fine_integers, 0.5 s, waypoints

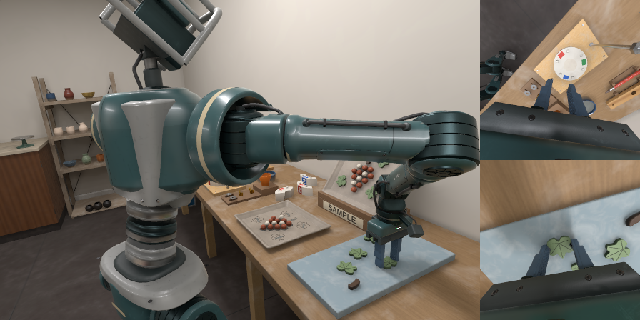R 400 -398 35, 0 1 -100, -90 43 0, 45. L 591 460 222, 1 -1 -100, 99 17 1, 30. Base. Camera -326 -569 528, 70 66 -27, 66 -75 -8
40027,-39799,3524,-16755,26464,95,4457,59063,45988,22210,20164,23970,-5,2990,0,0,0

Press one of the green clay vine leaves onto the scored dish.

39904,-38781,7225,-17831,25748,92,4145,59062,45990,22214,20164,23970,-4,2990,-6,-31,4
